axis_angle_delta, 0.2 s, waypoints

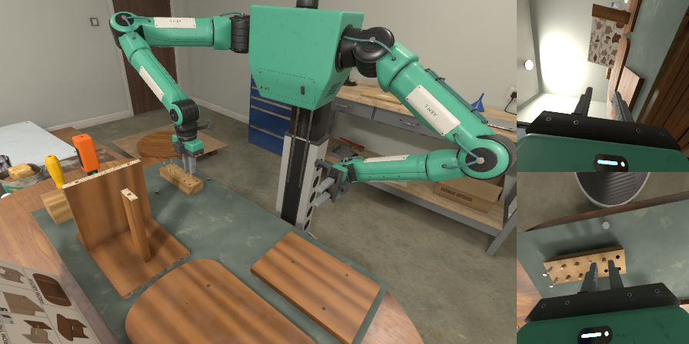R 432 -181 264, -1 0 -100, 8 100 0, 20. L 329 266 304, 100 -9 0, 0 -1 -100, 40. Base. Camera 970 473 772, -71 -47 -53, -59 81 6

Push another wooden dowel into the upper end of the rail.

right position: -0.1 0.3 -1.1; rotation: -0.04 0.12 -0.99 0.5
left position: 0.0 0.0 0.0
base: 0.0 0.0 0.0
